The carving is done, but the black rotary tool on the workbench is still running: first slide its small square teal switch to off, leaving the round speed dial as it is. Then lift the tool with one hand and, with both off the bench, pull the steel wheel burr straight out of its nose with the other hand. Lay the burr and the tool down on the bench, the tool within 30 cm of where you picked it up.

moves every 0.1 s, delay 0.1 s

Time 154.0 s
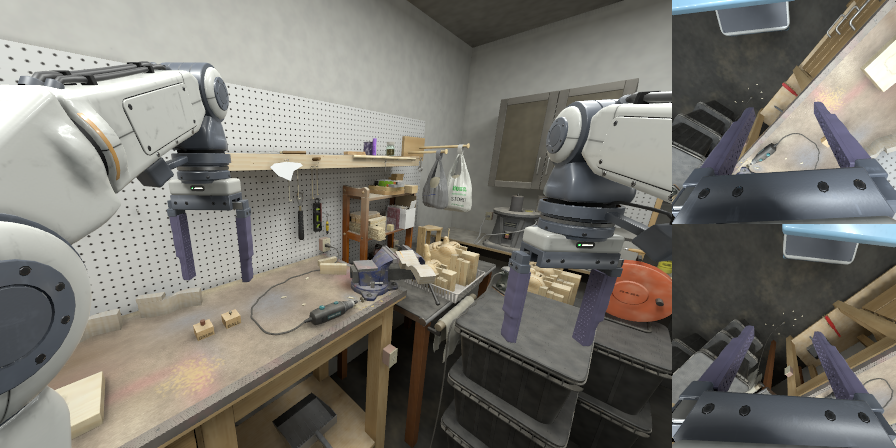C515 R571558319500600500400500506080e551516252 L458545334500600500400500505080e459517270

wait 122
R493504513503492501500 L504505510502504498500
R486508527505485502500 L508511521503507496500
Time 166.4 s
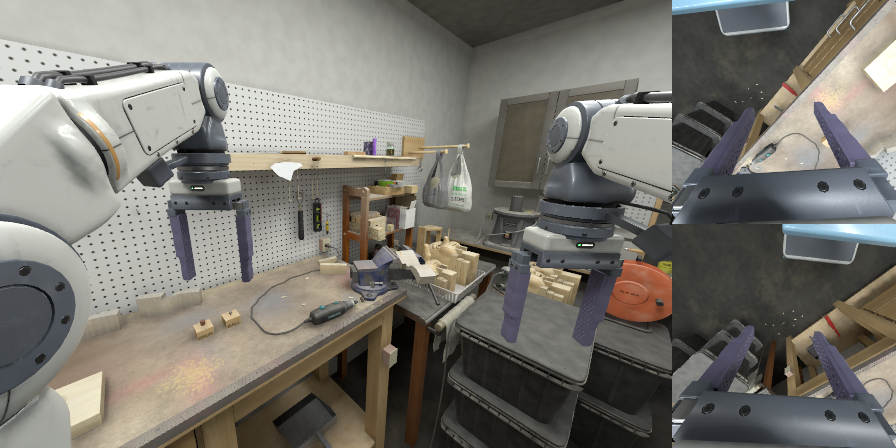C515 R571558319500600500400500506080e551516252 L458545334500600500400500505080e459517270

R478512542508478502500 L513519533504510494500
R474514550509476502500 L515523540505511494500
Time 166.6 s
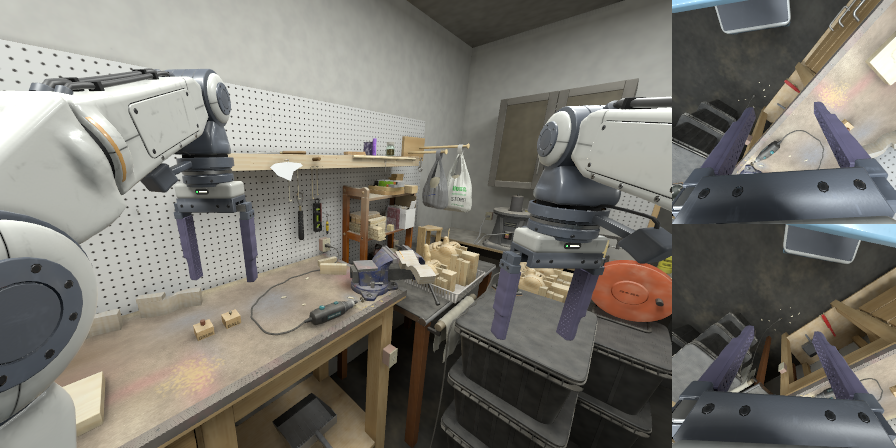C515 R569560324498600503400498496080e552516253 L459547338502600502401502510080e459517271

R471515554510476502500 L517525543506511494500
R470516556510476502500 L517525545506511494500
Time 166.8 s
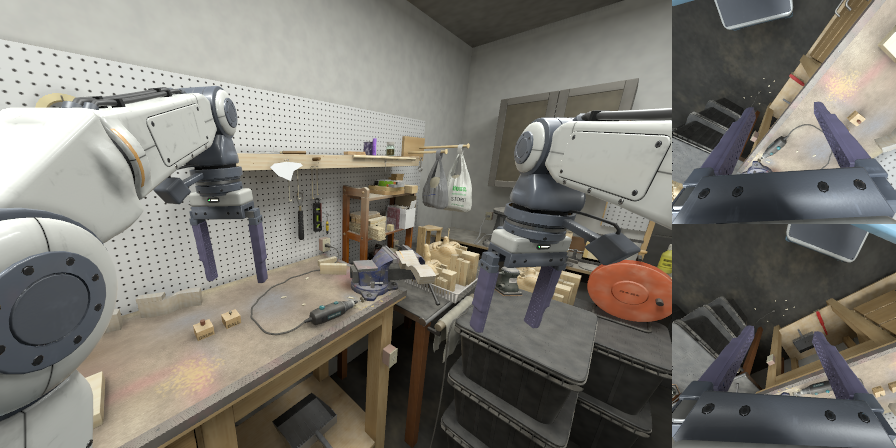C515 R564562332497600508402498483080e552516256 L462550344506600504401505516080e459517274

R471516556510476501500 L518525546506511494500
R470516556510476501500 L518525546506511495500
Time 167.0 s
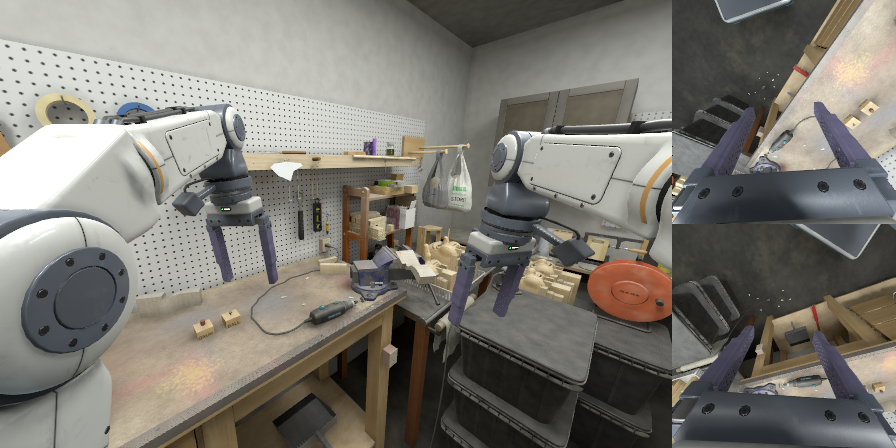C515 R559565341494599512405498469080e553516261 L464555352510599507403508522080e459518278

R471516556511476500500 L518526546507511495500
R470516557511476499500 L518526546507511495500
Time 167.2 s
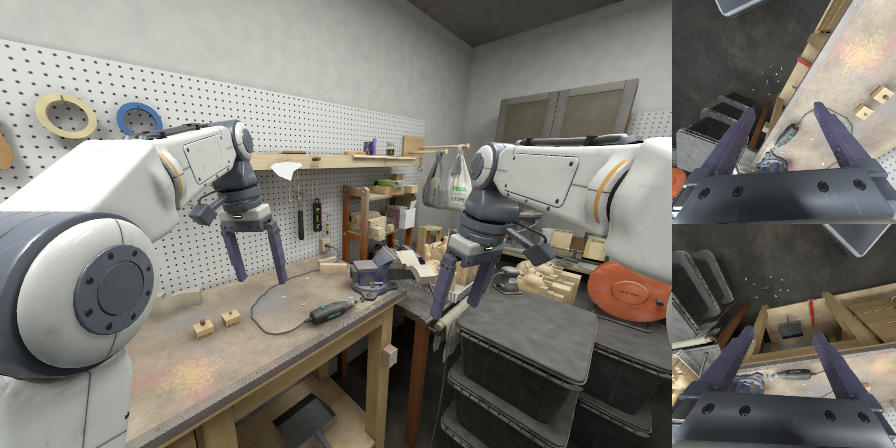C515 R554567351492598517410500457080e553517266 L467559359513599509405510529080e459520283

R470516556512476498500 L517526546507511495500
R470516556512476498500 L517526546507511495500
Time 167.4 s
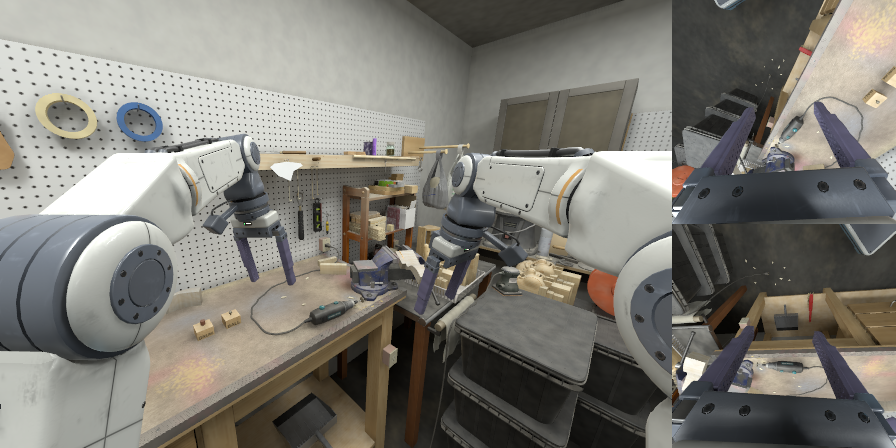C515 R548571362489597523419505442080e552519275 L471564369517598513408512537080e460522290

R471516556512477498500 L517527545507511495500
R471516556512477497500 L517527544508511495500
